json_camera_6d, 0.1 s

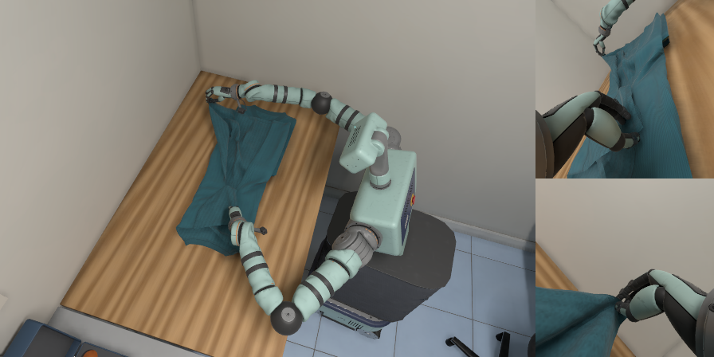R -244 -329 1563, -61 31 73, -77 -45 -45, 0, tips 14 37 102, 19 47 105, 3 46 104. L -119 153 1372, -11 38 92, 32 89 -33, 25, tips 13 -21 104, 18 -59 105, 3 -59 105. Base. Camera 2061, 5 -55 -83
{"right": {"position": [-0.244, -0.329, 1.563], "rotation": [-0.184, 0.838, -0.514, -0.772, -0.447, -0.452], "gripper": 0.000, "thumb": [0.014, 0.037, 0.102], "index": [0.019, 0.047, 0.105], "middle": [0.003, 0.046, 0.104]}, "left": {"position": [-0.119, 0.153, 1.372], "rotation": [0.941, -0.255, 0.222, 0.318, 0.890, -0.326], "gripper": 0.025, "thumb": [0.013, -0.021, 0.104], "index": [0.018, -0.059, 0.105], "middle": [0.003, -0.059, 0.105]}, "base": [0.000, 0.000, 0.000]}

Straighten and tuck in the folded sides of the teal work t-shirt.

{"right": {"position": [-0.244, -0.329, 1.563], "rotation": [-0.184, 0.837, -0.516, -0.771, -0.448, -0.452], "gripper": 0.000, "thumb": [0.015, 0.050, 0.096], "index": [0.017, 0.036, 0.100], "middle": [0.003, 0.043, 0.103]}, "left": {"position": [-0.120, 0.155, 1.376], "rotation": [0.942, -0.252, 0.222, 0.315, 0.890, -0.329], "gripper": 0.027, "thumb": [0.013, -0.020, 0.104], "index": [0.018, -0.059, 0.105], "middle": [0.003, -0.059, 0.105]}, "base": [0.000, 0.000, -0.001]}
